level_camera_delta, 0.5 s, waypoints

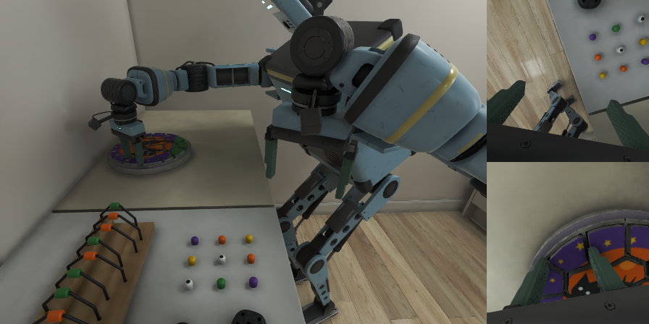R -343 391 746, 1 100 1, -81 0 59, 55. L 105 238 378, 0 100 0, -87 0 49, 110. Base. Camera 439, 1 48 88, 100 -1 0

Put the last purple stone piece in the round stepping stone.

R538436513500501500555 L500500500 B500500500
